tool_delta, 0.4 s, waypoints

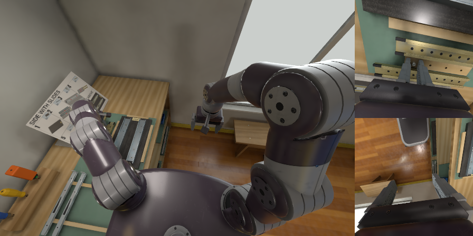R 121 556 318, 0 100 0, -99 0 15, 94. L -499 846 496, 0 100 1, -14 1 -99, 20. Base. Camera 888, 0 83 56, 100 0 0

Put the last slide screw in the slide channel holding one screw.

R500500500500500500500 L500500497501500500486 B500500500
